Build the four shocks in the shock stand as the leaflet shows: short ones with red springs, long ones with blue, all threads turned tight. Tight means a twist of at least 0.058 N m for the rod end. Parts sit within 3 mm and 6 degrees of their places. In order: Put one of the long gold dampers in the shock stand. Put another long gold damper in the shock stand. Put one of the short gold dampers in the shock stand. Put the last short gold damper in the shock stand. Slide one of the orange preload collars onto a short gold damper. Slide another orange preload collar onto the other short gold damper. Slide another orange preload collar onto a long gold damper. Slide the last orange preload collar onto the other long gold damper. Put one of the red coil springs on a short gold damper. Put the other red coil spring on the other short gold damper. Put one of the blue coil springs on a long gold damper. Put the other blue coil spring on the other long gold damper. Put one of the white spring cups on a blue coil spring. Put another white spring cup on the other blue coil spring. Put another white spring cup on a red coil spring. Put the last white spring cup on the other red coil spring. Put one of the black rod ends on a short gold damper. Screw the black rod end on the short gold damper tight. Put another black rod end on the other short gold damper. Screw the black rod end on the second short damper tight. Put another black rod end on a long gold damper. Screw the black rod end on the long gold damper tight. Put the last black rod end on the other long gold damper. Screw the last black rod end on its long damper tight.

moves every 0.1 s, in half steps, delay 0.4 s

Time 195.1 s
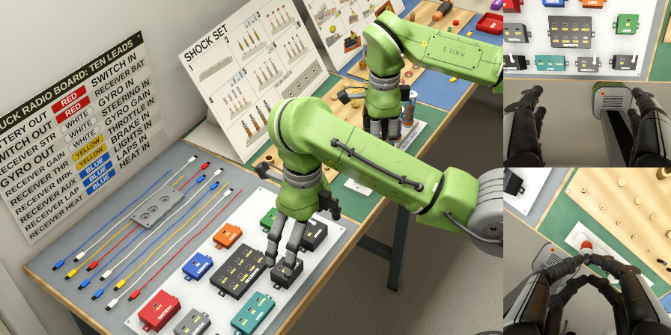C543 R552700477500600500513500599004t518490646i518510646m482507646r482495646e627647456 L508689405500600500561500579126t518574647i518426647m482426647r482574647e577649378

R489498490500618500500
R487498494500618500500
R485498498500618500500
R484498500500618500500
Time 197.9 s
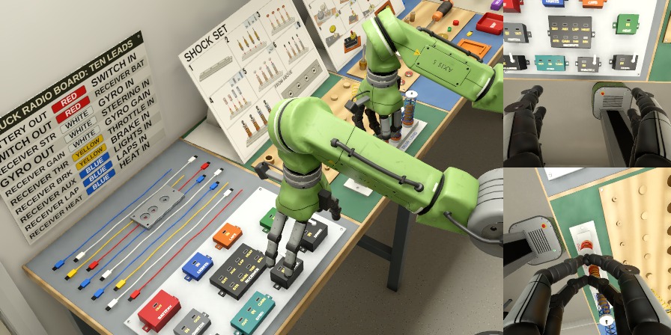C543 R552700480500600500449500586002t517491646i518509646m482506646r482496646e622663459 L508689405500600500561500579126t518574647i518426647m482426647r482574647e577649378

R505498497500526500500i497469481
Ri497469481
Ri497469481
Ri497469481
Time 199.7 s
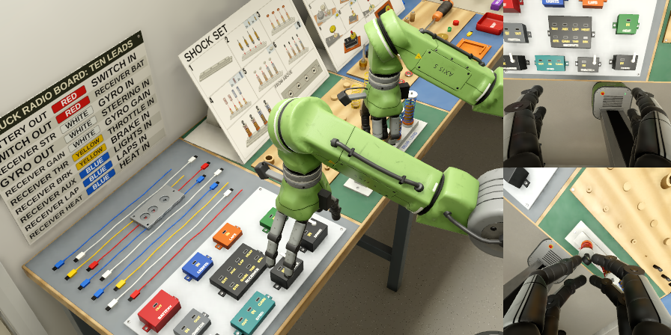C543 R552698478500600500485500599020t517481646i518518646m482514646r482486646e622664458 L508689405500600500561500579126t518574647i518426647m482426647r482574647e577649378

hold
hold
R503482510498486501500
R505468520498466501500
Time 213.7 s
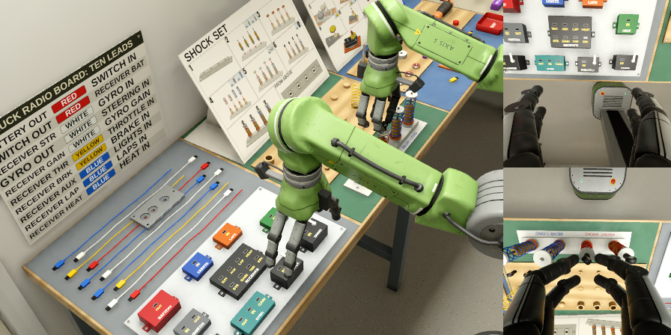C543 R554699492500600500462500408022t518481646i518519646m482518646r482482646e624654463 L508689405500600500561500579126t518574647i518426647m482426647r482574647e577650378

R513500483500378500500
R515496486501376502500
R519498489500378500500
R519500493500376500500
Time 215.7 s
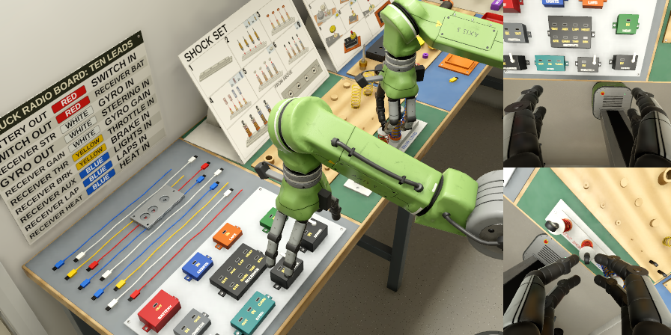C543 R563699491500600500485500599022t518481646i518519646m482518646r482482646e633640460 L508689405500600500561500579126t518574647i518426647m482426647r482574647e577650378

R503500501501502502500t500504500i500496500m500497500r500504500
Rt500504500i500496500m500497500r500504500
Rt500504500i500496500m500497500r500504500
Rt500504500i500495500m500497500r500504500
Rt500504500i500495500m500497500r500504500
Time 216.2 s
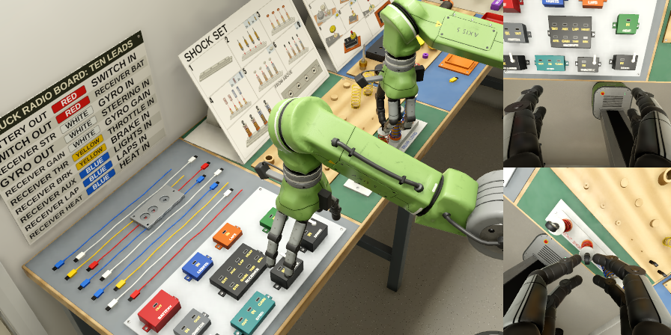C543 R562699491500600500485500599013t518486646i518515646m482516646r482485646e633640460 L508689405500600500561500579126t518574647i518426647m482426647r482574647e577650378

R503498498500504500500t500504500i500495500m500497500r500504500
R503498493500534500500t500499500i500501500m500497501r500504500
R502500487500570500500m500496501r500504501
R498500485500598500500i500500499m500496500r500504500
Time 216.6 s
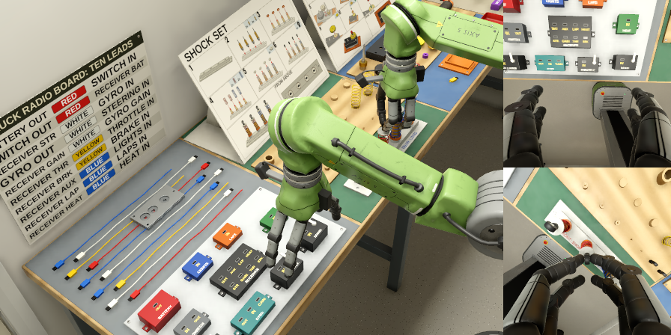C543 R563699491499600500486500599005t518490647i518511647m482512646r482490646e634641460 L508689405500600500561500579126t518574647i518426647m482426647r482574647e577650378

R495500484500614500500m500495500e493508497 Le498502501
R492498484500622500500t500506498i500492497m500493497r500507497
R489498486500624500500t500514494i500480491m500482490r500518490
R487498489498624501500t500522489i500470483m500472482r500528481
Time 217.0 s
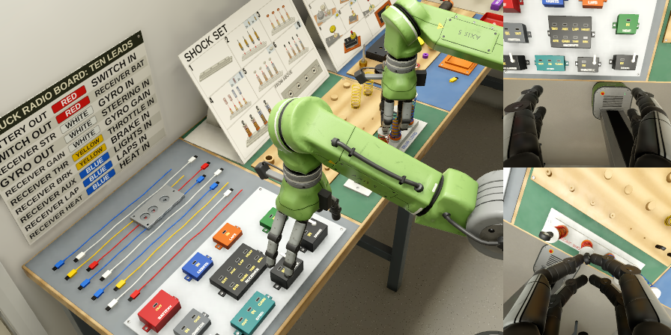C543 R562699489500600500527500596007t518489647i518512647m482509647r482494647e634643459 L508689405500600500561500579126t518574647i518426647m482426647r482574647e577650378

R484498493498622501500t500522488i500469482m500471481r500530480
R485498498500622500500
R484498500500624500500
R486498504501624502500
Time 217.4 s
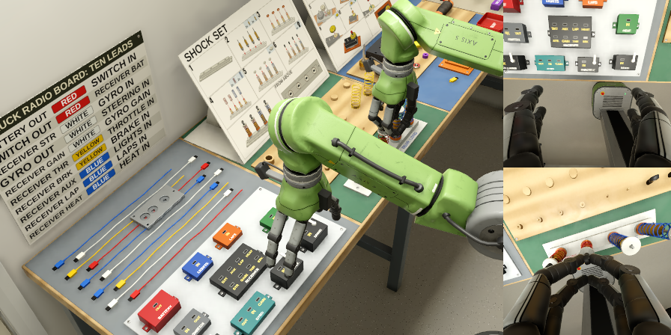C543 R560699486500600500591500541002t518491646i518509646m482506646r482496646e632645459 L508689405500600500561500579126t518574647i518426647m482426647r482574647e577650378

R486500508500624500500
R489500513500622500500
R492498514500622500500
R496498516500624500500
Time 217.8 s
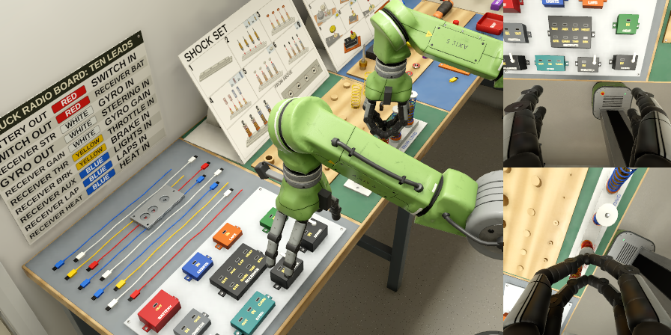C543 R556699486500600500590500457001t518492646i518509646m482506645r482496646e628648460 L508689405500600500561500579126t518574647i518426647m482426647r482574647e577650378

R499498517500624500500
R504498518501624502500
R507498519501622502500
R512498516500622500500
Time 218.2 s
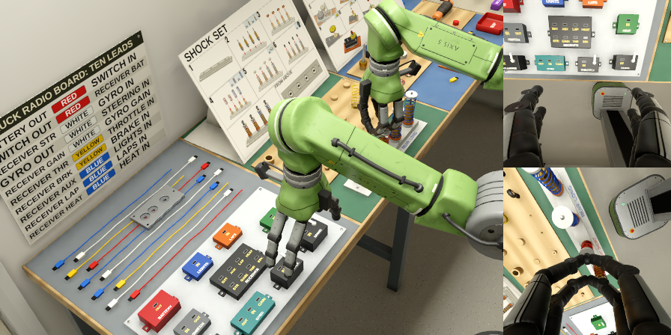C543 R554699489500600500525500403001t518492646i518509646m482506645r482496646e625651462 L508689405500600500561500579126t518574647i518426647m482426647r482574647e577650378

R514498515500622500500
R518500510500624500500
R519500507500624500500
R521498504498624501500
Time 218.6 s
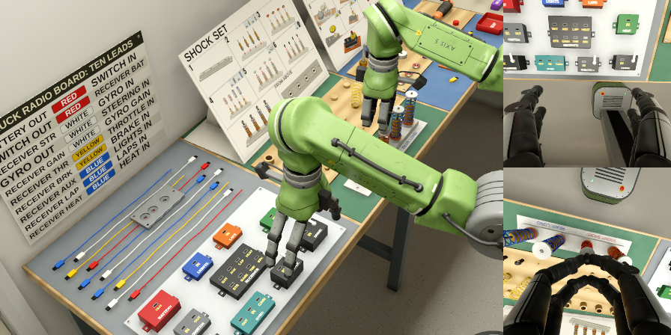C543 R555699493500600500442500418001t518492646i518509646m482506645r482496646e624654463 L508689405500600500561500579126t518574647i518426647m482426647r482574647e577650378

R521498499498624501500
R520500495500624500500
R518500491500622500500
R516498488500622500500
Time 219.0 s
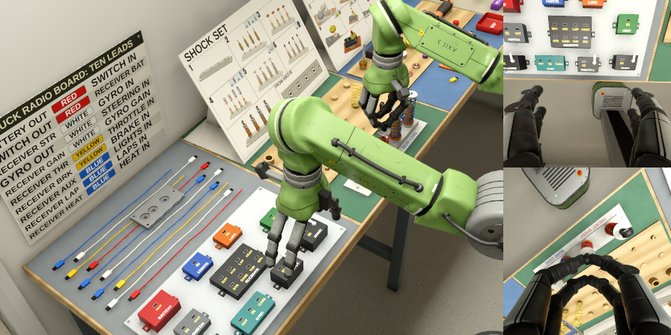C543 R558699495500600500400500492001t518492646i518509646m482506645r482496646e626658464 L508689405500600500561500579126t518574647i518426647m482426647r482574647e577650378

R515498486500620500500
R511498487500608500500
R509500488500588500500
R505498492500552500500
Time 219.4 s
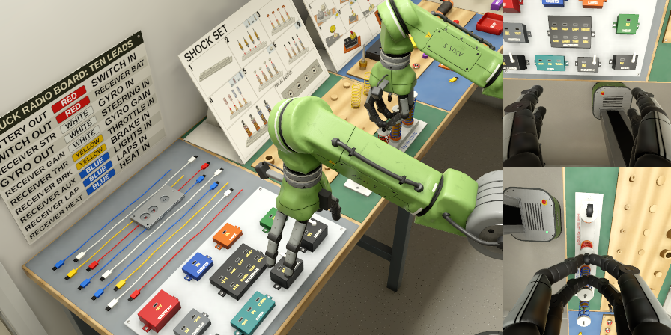C543 R561699493500600500430499571001t518492646i518509646m482506645r482496646e628661463 L508689405500600500561500579126t518574647i518426647m482426647r482574647e577650378

R502498496500520500500
hold
hold
Rt500516492i500476488m500478488r500523487
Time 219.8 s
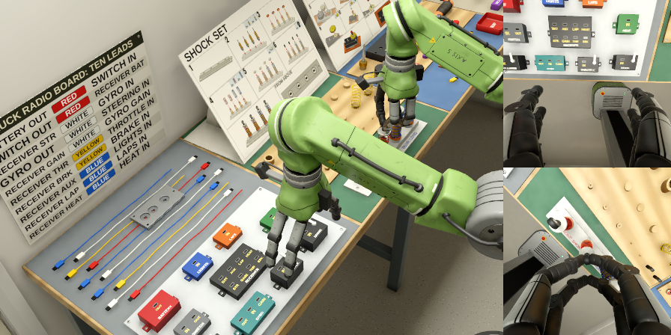C543 R563699491500600501484499599001t518492646i518509646m482506645r482496646e629664462 L508689405500600500561500579126t518574647i518426647m482426647r482574647e577650378

Rt500506498i500492497m500492497r500508497
Rt500499500i500501500m500501500r500499500
R503500501500494500500t500499500
R502500503500466500500t500498499i500501499m500501499r500499499
R499498510500432500500t500498499i500502499m500502499r500498499
R497498514500402500500t500494500i500505500m500506500r500493500
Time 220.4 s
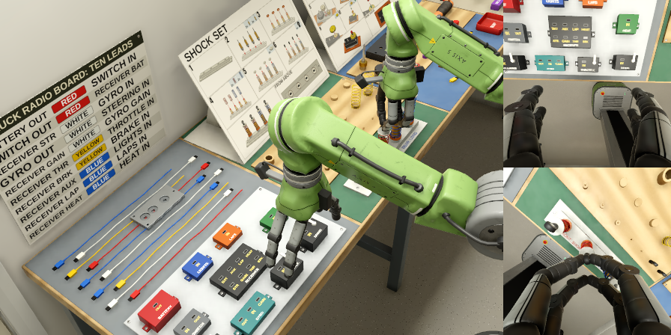C543 R562699491500600501485499599003t518491647i518510647m482507646r482495646e629664462 L508689405500600500561500579126t518574647i518426647m482426647r482574647e577650378

R492498514500384500500t500492501i500509501m500509501r500489501
R488498512500378500500t500494501i500506501m500508501r500490501
R485498509500376500500
R484498505500378500500m500503500r500497500
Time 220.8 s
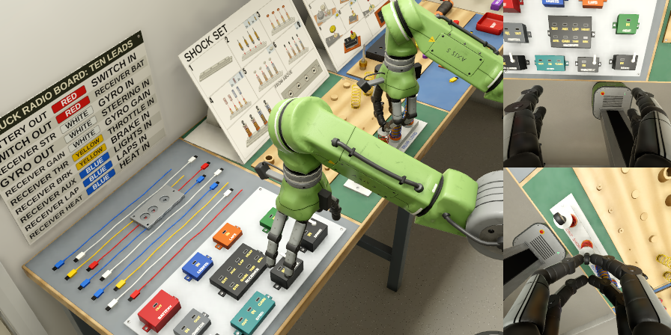C543 R562699493500600500446500584009t518487646i518513646m482510645r482492646e628662462 L508689405500600500561500579126t518574647i518426647m482426647r482574647e577650378

R485498502500378500500
R485498498500376500500
R484498493501376502500
R487498489501378502500
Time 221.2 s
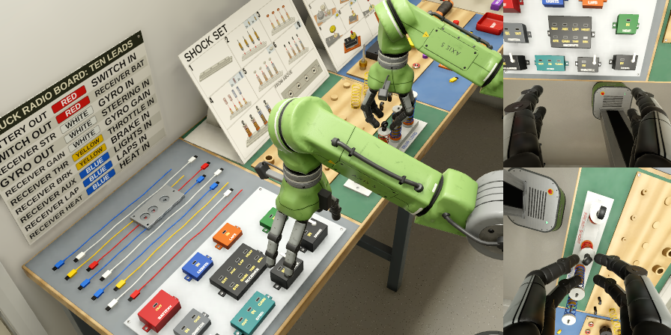C543 R559699495500600500401500513021t518482647i518518647m482517646r482482647e626659464 L508689405500600500561500579126t518574647i518426647m482426647r482574647e577650378

R489498486500378500500
R494498483500378500500
R497498480500378500500
R500500481500378500500
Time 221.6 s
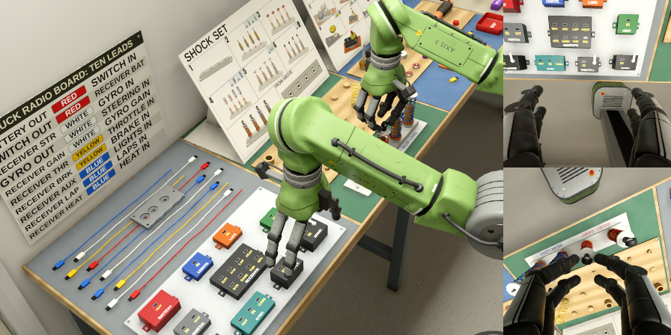C543 R555699494500600500426500433021t518481647i518518647m482518646r482482646e624656464 L508689405500600500561500579126t518574647i518426647m482426647r482574647e577650378

R503498482500376500500
R508498483500376500500
R513498483500378500500
R515500486500378500500
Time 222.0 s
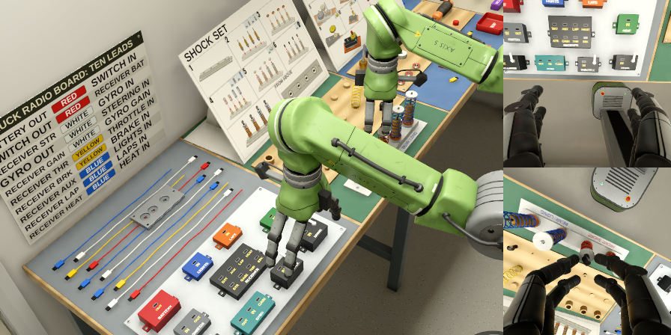C543 R554699490500600500504500400021t518481647i518518647m482518646r482482646e624653462 L508689405500600500561500579126t518574647i518426647m482426647r482574647e577650378

R517498490500378500500
R519498493500376500500
R521500496500376500500
R522500501500376500500
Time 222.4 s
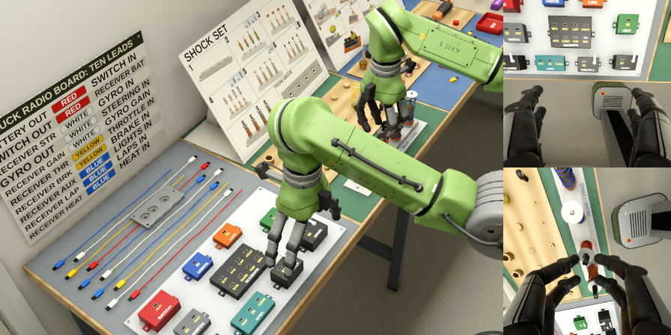C543 R555699487500600500579500439021t518481647i518518647m482518646r482482646e627651460 L508689405500600500561500579126t518574647i518426647m482426647r482574647e577650378

R522498505500378500500
R519498507500378500500
R516500511500378500500
R513500513500378500500
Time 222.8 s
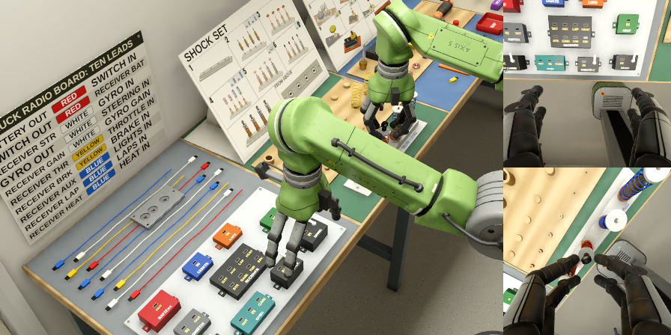C543 R559699486500600500598500522021t518481647i518518647m482518646r482482646e631649459 L508689405500600500561500579126t518574647i518426647m482426647r482574647e577650378

R510498517500380500500
R508498516500392500500
R504498514500410500500
R502498508500446500500
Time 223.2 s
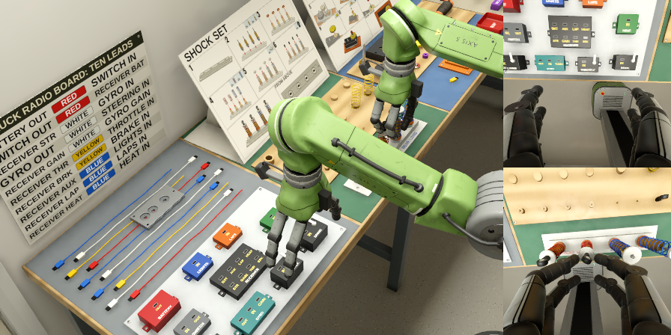C543 R562699488500600500547500588021t518481647i518518647m482518646r482482646e633646459 L508689405500600500561500579126t518574647i518426647m482426647r482574647e577650378

hold
hold
hold
R502500499t500505500i500495500m500495500r500505500
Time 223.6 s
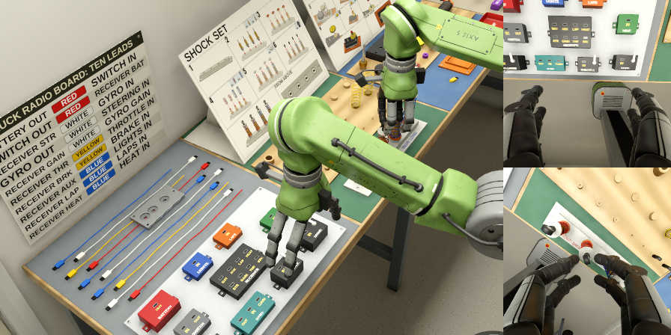C543 R563699491500600500486500599021t518481647i518518647m482518646r482482646e633643460 L508689405500600500561500579126t518574647i518426647m482426647r482574647e577650378

hold
Rt500505500i500495500r500505500
Rt500505500i500495500m500495500r500505500
Rt500505500i500495500m500495500r500505500
Rt500505500i500495500m500495500r500505500
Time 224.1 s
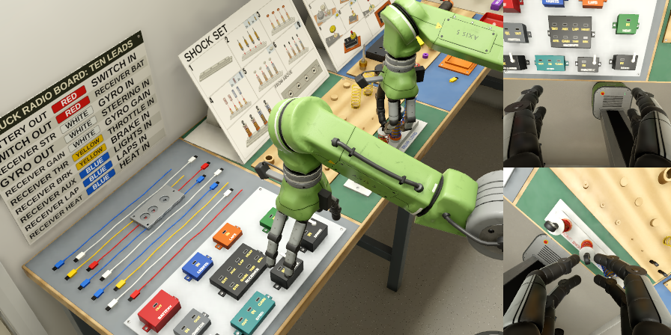C543 R563699491500600500486500599014t518485647i518515647m482515646r482485647e633643460 L508689405500600500561500579126t518574647i518426647m482426647r482574647e577650378

Rt500501500i500497500m500495500r500505500
R503498498500506500500i500499499m500495500r500505500
R503500493500534500500m500495500r500505500
R503500489500570500500t500511496i500486494m500490495r500511495
